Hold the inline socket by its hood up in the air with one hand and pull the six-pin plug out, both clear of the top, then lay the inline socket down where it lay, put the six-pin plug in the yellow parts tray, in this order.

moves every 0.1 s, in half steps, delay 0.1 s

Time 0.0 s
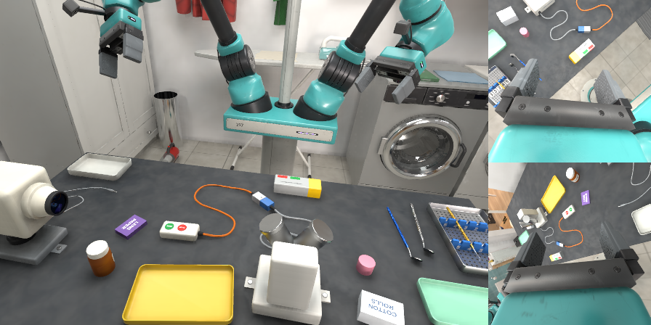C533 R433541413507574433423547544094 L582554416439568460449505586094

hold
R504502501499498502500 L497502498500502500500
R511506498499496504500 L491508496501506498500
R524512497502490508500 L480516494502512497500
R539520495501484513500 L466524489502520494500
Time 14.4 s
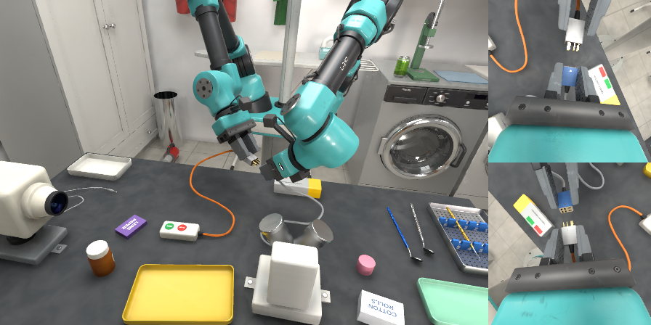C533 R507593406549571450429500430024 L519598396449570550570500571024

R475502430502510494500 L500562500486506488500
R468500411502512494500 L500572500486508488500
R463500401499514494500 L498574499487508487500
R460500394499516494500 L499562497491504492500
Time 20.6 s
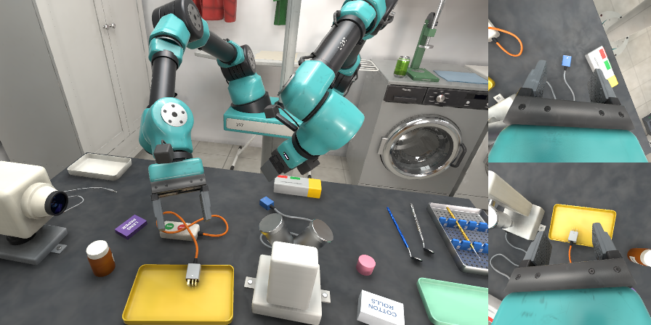C533 R477591343523565428405500469070 L524592391461581544574500567070

hold
hold
hold
hold
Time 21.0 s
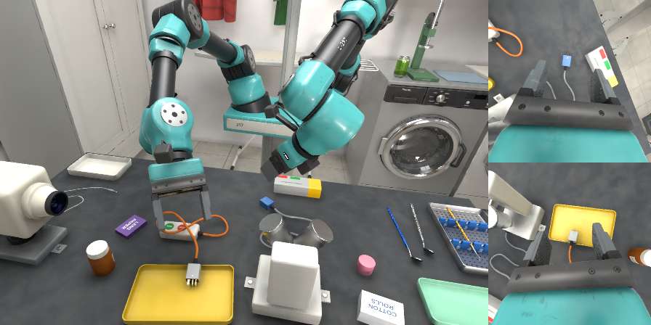C533 R477591343523565428405500469070 L524592391461581544574500567070

done
